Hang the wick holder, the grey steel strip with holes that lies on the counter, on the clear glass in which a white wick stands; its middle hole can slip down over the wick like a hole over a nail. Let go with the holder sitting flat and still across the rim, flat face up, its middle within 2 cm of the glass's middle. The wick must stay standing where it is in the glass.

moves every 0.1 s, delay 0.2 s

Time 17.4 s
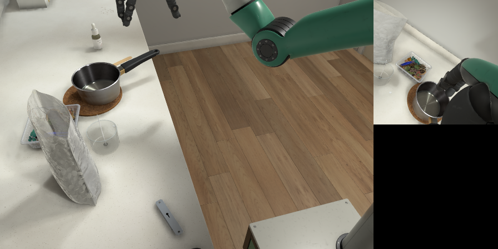C545 R473601459500600500403500475119t521486652i530630654m506630655

hold
Ri499500500m500498500
Ri497500500m500476498
Ri494500500m501446482
Ri493500499m502434454
Rm502453449
Rm502480464
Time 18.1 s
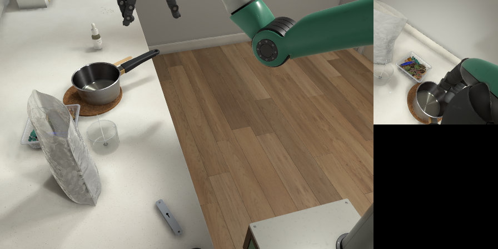C545 R474601459500600500403500475101t521486652i525629653m506587644

hold
Rm500498492
Ri499499500m500500494
R500504494t500506501i499494500
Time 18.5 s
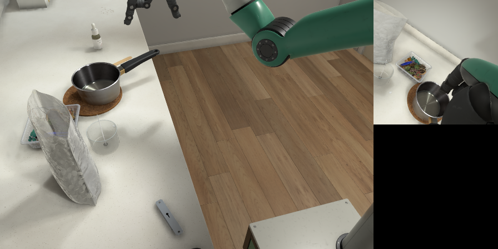C545 R474601459500600500403500475083t521486652i522625654m508554598

R500509485499499501500t500511501i500489500
R499516474498498503500t500513501i500492499
R500522466497497503500t500513500
R501525459496497502500t500512500i500494499
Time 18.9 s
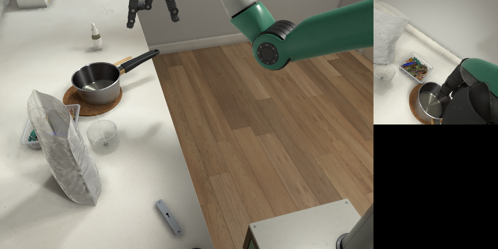C545 R473604454499600499403498474069t522495653i521614656m508554593

R503525457496497501500t500511499i500489495
R504525455496496500500t501511495i501488491
R505525455496495499500t502512486i503488483
R506524455497495499500t502511482i503489485
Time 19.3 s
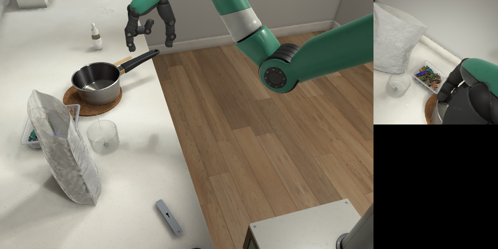C545 R474613438496600495405495470051t522508653i521606653m508554593

R507522455497495498500t501507486i502490491
R507521454496495497500t500509493i501491497
R507521454496495497500t500505498i500496500
R508521453497496498500t500507499i500497500
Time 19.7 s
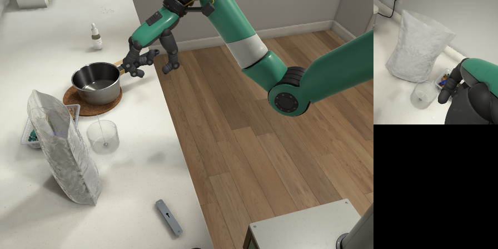C545 R476625415499599489407495463027t524524635i525588635m508554593

R508520453497496498500t500497501i500498499
R507520453496495498500t501504498i502492497m500500497
R506520454496495498500t500503500i500499500m500500501
R506520454496496498500m500500501
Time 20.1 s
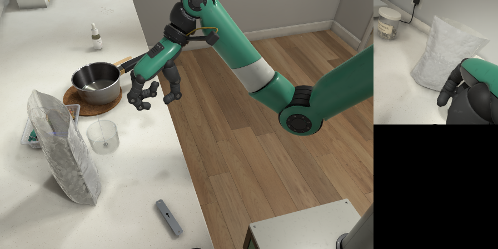C545 R479633397502599486410496458020t524529634i525584635m508554593

R506519453496496499500t500502499i500500501m500500501
R506520453497496499500t500501500i500502501
R506522454497496499500
R505522457496496500500m500500501
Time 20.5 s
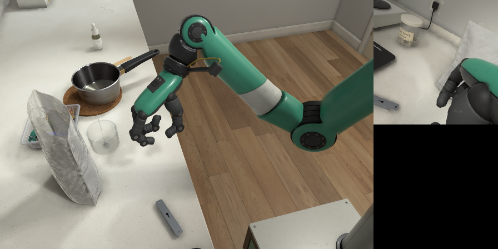C545 R482643373507598480413496451015t524533633i526581635m508554593

R505521460496497500500
R504520467497498500500
R503519474498498500500
R502517483
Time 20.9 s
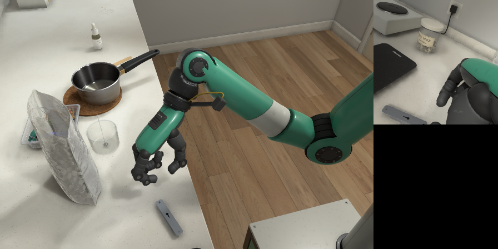C545 R484652356509597477415495447016t524533633i526584636m508554593

R501514490499499500500
R501509496
hold
R500500500
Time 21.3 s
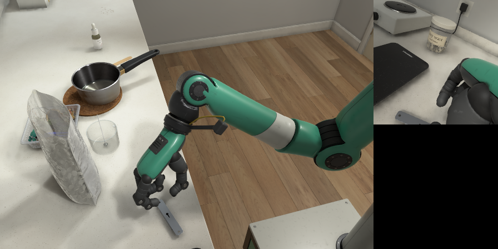C545 R485659347510597476417495445016t524533633i526584636m508554593

hold
hold
R500506497
R501515493t500501500i500499500
R502520492500499500500
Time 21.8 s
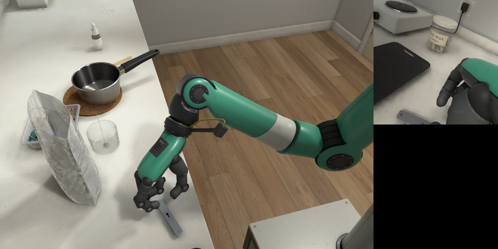C545 R485661347509596475417494445016t524533633i526584636m508554593

R501520495t500503499i500497499m500500498
R501518498t500502500i500497500m500500499
R500513499t500501500i500499500
R500507499t500503499i500497499m500500498
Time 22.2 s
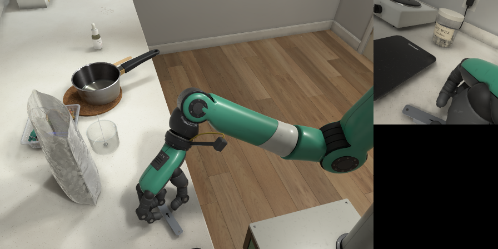C545 R486669344510596475417494444013t524535633i526582635m508554592

R500503500t499500500i500499500m500500501
Rt500501499i500497499m500500501
Rt500500501i500500501
Rt500501500i500498500
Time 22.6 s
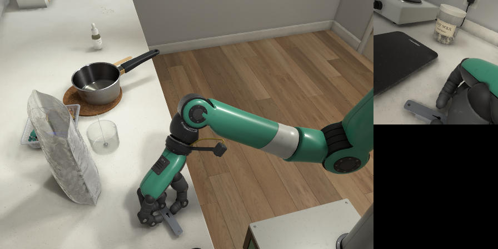C545 R486672344510596475417494444010t524537632i526579635m508554592

Rt500501501
Rt500504500i500495500
Rt500504500
Rt500504500i500495500
Rt500503500i501495500
Rt500499499i500499499
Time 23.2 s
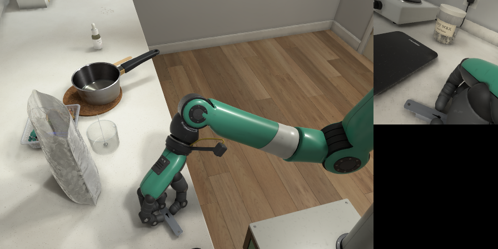C545 R486672344510596475417494444005t524540633i527575635m508554593

Rt501502498i501497498m500500498
Rt501505497i501495497m500499496
Rt501506497i501494497
Rt501507497i501493497m500500496
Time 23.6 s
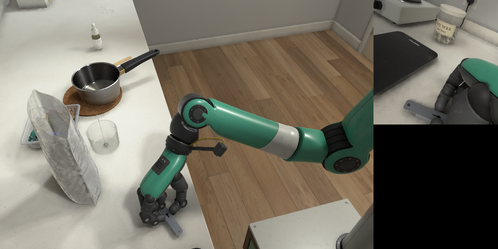C545 R486672344510596475417494444004t524539633i527574635m508554591

Rm500500496
Rm500500496
Rm500500496
R499494501
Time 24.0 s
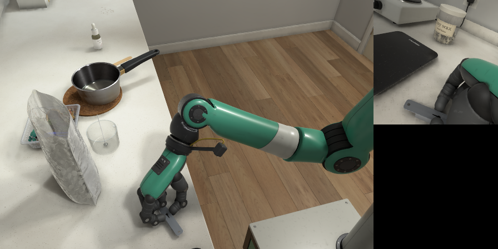C545 R486672344510596475417494444004t524540633i527573635m509554586

R498486502m500500496
R493479508500501500500
R485475517500503500500m500501497
R479475526500504500500
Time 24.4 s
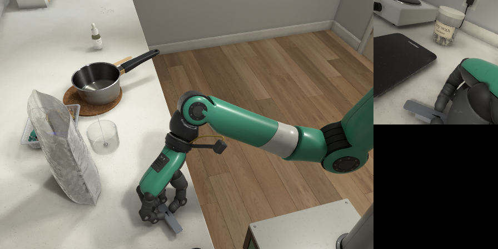C545 R485668345510596475417494445004t524540633i527573635m509554581

R475479532500505500500
R472482536500506500500m500501499
R472482538500506500500
R475480538500505500500
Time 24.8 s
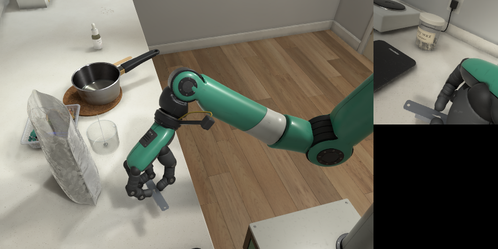C545 R475658357508596474413494450004t524540633i527573635m509555579

R477477536500505500500
R478473535500505501500
R479471535500505501500
R478472534500505500500
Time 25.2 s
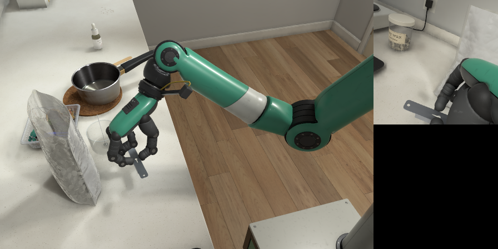C545 R464649374506596473410494458005t524540633i527573635m509556579

R476474533501505500500
R472478532501506500500
R468484532501506500500
R466491529501506501500
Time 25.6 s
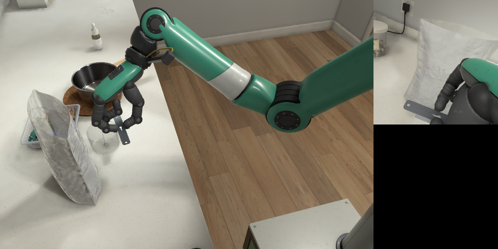C545 R454637389504596473407494465005t524540633i527573635m509556579

R467497525501505501500
R472502521501505501500
R476506517501504501500
R483509511501503501500
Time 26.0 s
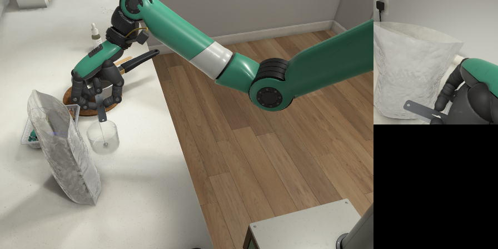C545 R441634400503596473404494471005t524540633i527573635m509556579

R490511506
R496509502
hold
hold
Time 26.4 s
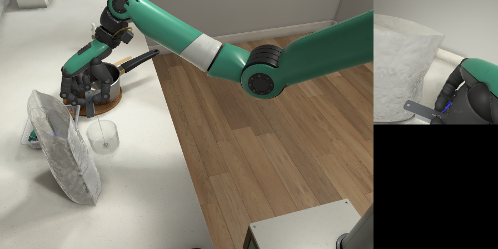C545 R433637406501596473403494475005t524540633i527573635m509556579

hold
R505502496
R509504492499500500500
R510506490498500500500
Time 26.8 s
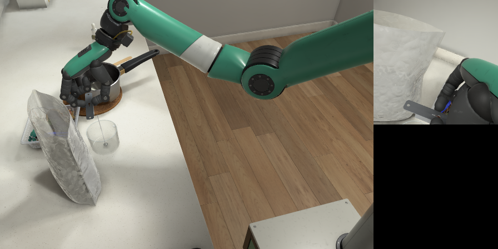C545 R433638406501596473403494475005t524540633i527573635m509556579

R509506492498500499500
R506507495
R503507497
R501507499
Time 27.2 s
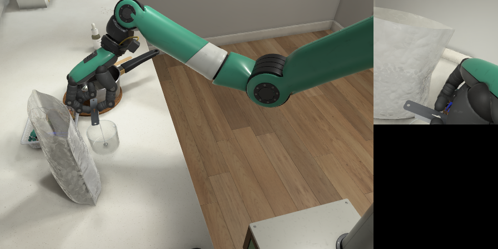C545 R437640402501596471403494476005t524540633i527573635m509556579

R500506500
R500507500
R501508500
R500513500
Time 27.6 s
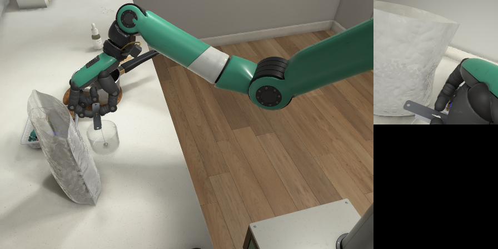C545 R438643402501596471403494475005t524540633i527573635m509556579

R500518501
R500520501
R500519501
R500517500
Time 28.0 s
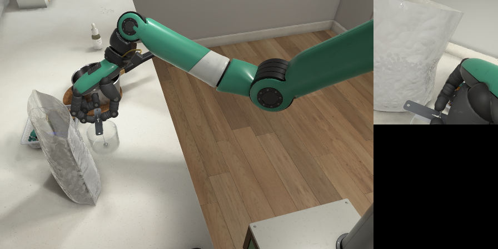C545 R438650402502596471403494475005t524540633i527573635m509556579

R500514500
R499509500
R500506500
R500503500
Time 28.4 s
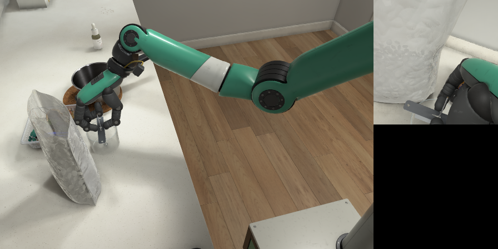C545 R438657402502596471403494475005t524540633i527573635m509556579

hold
hold
Rt500505498i501495497
Rt500502499i500498499
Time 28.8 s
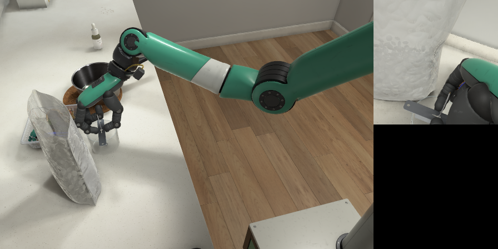C545 R438659402501596471403494475005t524540633i527573635m509556579

Rt500499500i500501500
Rt500498500i500502500
Rt500497500i500503500
Rt500498500i499504500m500499505
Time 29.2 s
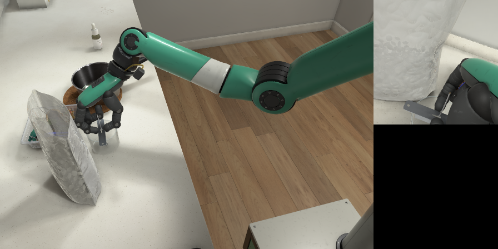C545 R438659402501596471403494475005t524539633i527574635m509556579

Rt500500501m500498509
Rt500501500m500498509
R500499500t500499500i500503500m500500508
R500493500t500493500i499508500m500501505
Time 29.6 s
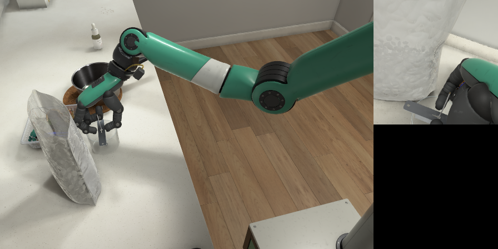C545 R438659402501596471403494475009t524537633i526578635m509554584

R500487501t500489501i498512500m500501504
R500480502
R500474504t500494500
R501467509
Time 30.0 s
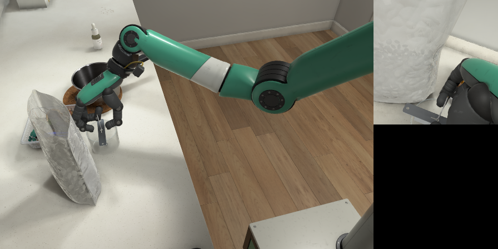C545 R438656402501596471403494476018t524531633i525586635m509554592

R504465515
R506466521
R508470524
R508477521
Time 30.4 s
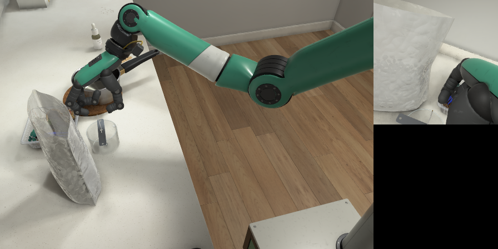C545 R439640407501596471403494476027t524526633i525591636m509554593

R505484516
R503492509
hold
hold
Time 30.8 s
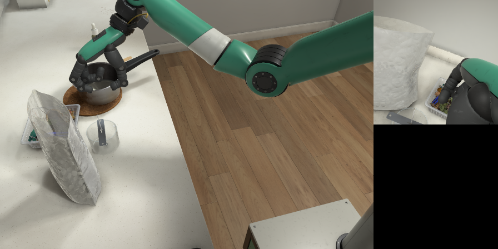C545 R442632415501596471403494476027t524526633i525591636m509554593

hold
hold
hold
hold
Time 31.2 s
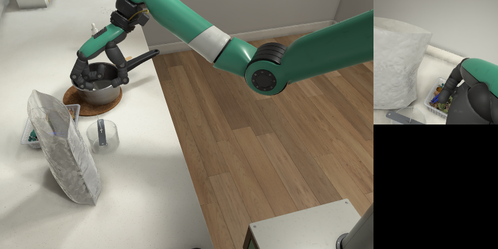C545 R442631416501596471403494475027t524526633i525591636m509554593

hold
hold
hold
hold
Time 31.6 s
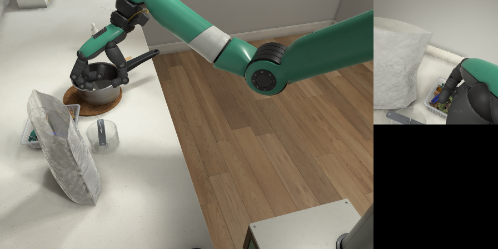C545 R442631416501596471403494475027t524526633i525591636m509554593

done
